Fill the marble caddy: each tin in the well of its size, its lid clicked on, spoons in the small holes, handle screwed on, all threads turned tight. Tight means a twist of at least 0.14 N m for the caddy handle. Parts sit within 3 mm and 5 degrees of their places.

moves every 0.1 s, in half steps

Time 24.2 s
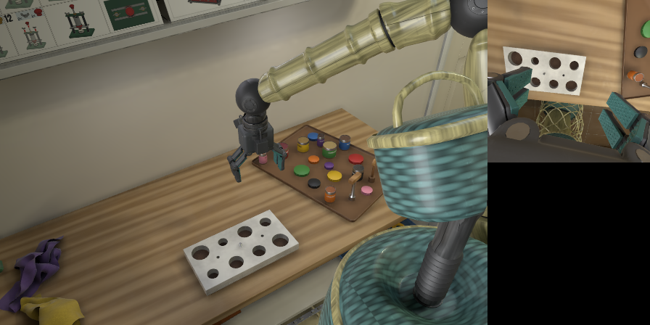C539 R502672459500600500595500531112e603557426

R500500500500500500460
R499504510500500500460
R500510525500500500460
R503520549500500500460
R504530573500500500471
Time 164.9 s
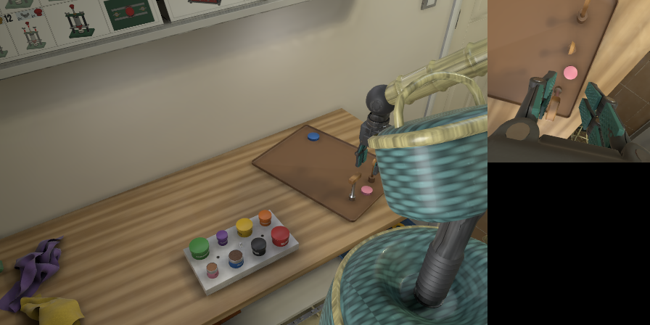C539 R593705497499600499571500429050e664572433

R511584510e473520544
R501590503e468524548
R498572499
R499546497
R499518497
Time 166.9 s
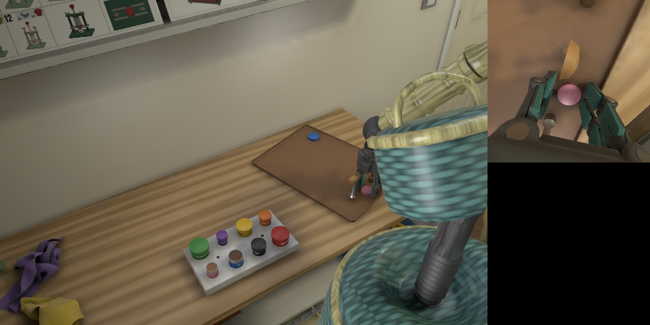C539 R594730498500600500570499429050e654581448

hold
hold
R500500500502500501476
hold
hold
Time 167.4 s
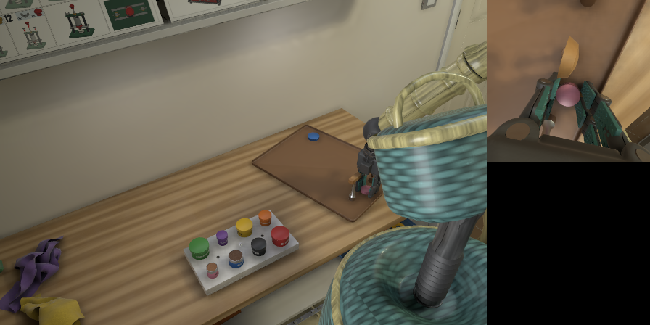C539 R594730498500600500571500429036e654581448

R500498500
hold
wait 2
Re513508504
Re534520507
Re544528508
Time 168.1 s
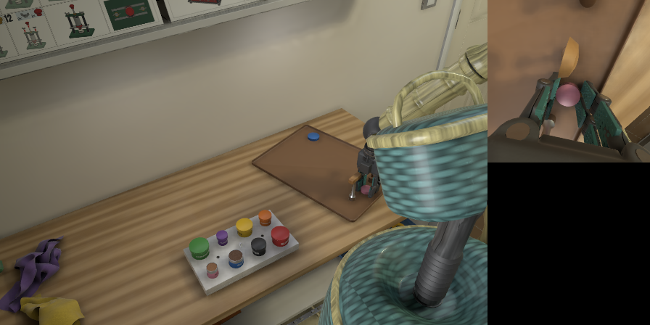C539 R594730498500600500570500429036e657582448

Re546532506
Re546534506
Re546536506
R500498500e544536506
R500484500e535520496
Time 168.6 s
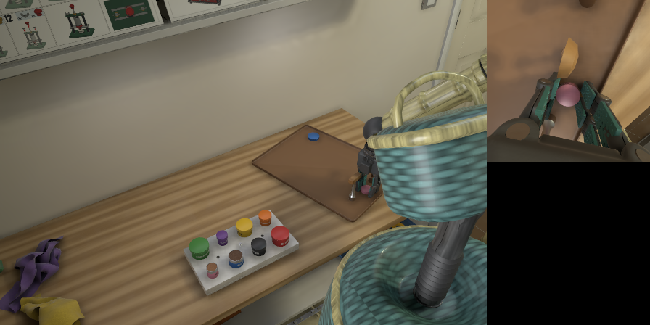C539 R594730498500600500571500429036e670592450

R498462499e524498483
R498434499e525482468
R499410497e540486460
R501398498e541486457
R500398500e527478456
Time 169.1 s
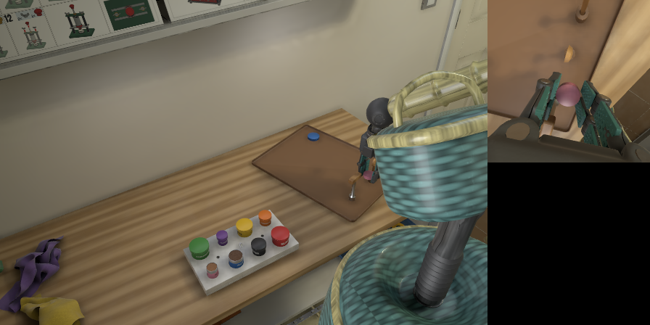C539 R594711498500600501571501429036e679589441

R484414491e507474466
R463436478e485470481
R439458461e462466494
R420474449e445464501
R409486443e433464506
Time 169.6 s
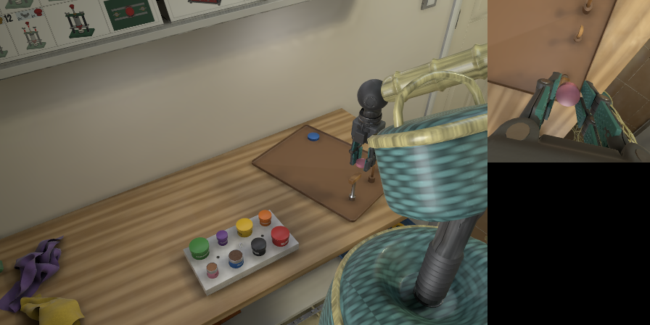C539 R582695490500600501571500429036e673580436

R407492443e429468511
R408498441e427470512
R408502441e423472511
R406504440e419476510
R406506440e415478509
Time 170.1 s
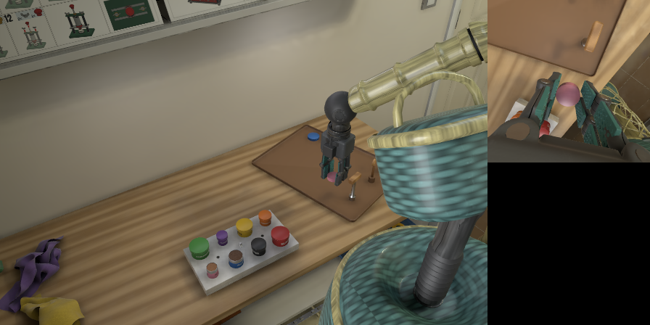C539 R556694475501600501570500429036e651571439

R410508442e413480508
R411510444e404472497
R411510444
R408512441
R408514441e406492497
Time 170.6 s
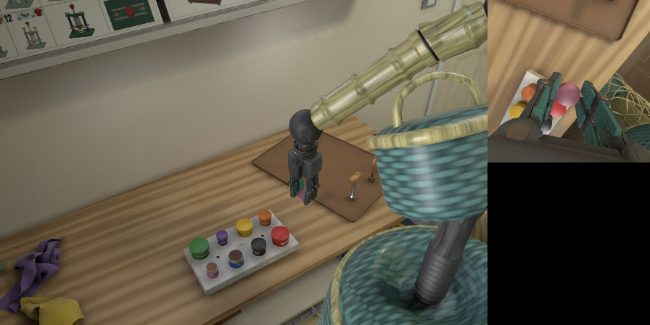C539 R531696459501600501570500429036e623564437

R409514443e411500501
R409514443
R408514441
R406516440e408506492
R407518443497500501500
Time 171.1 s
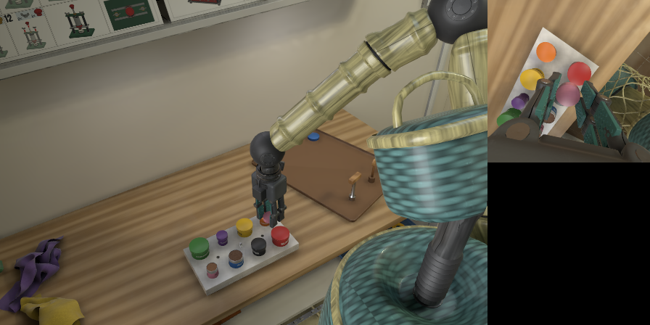C539 R506700443501600501570500429036e596564434

R410520446
R409520443e409514481
R408522441e411518482
R409524443e412522480
R412524447e415522477
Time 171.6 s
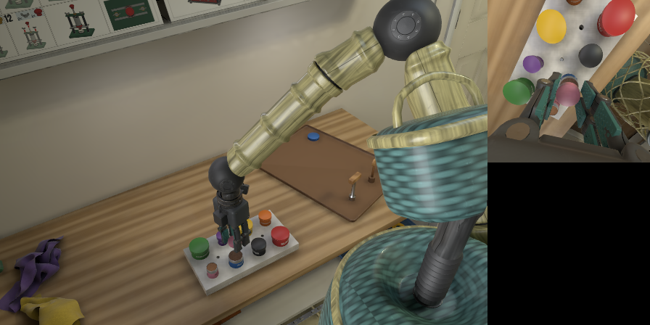C539 R481706427501600500570499429036e570568429

R418526448e423528486
R436524458e442530498
R458522474e462522500
R480514489
R492504498
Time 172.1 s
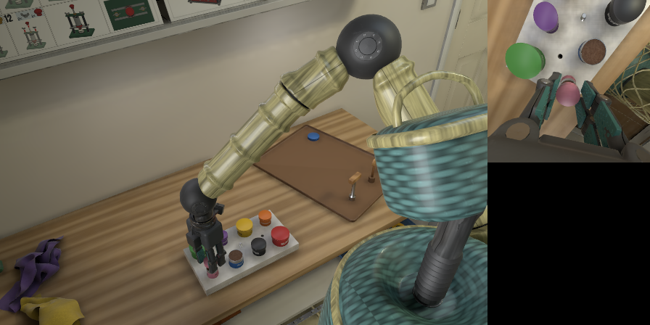C539 R466712418501600500570500429036e556575427

hold
hold
hold
R502508501
R502516501
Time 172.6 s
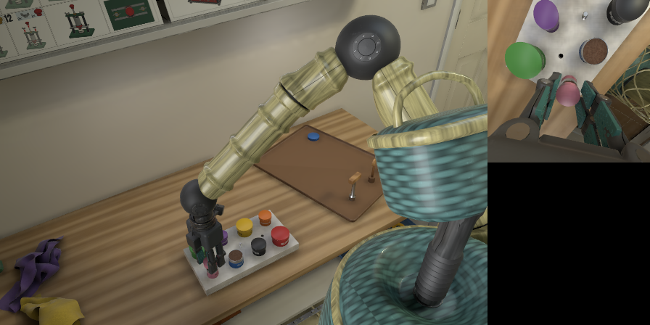C539 R466713418500600500571500429036e555575427

R501520503
R501520503
R500522500
R501522498
R500518500e492510504
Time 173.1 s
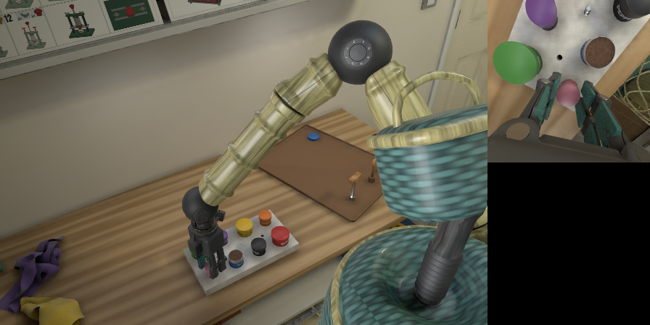C539 R466719418500600500571500429036e552577427

R500514500e496508507
hold
R500512500
hold
hold
R500506500
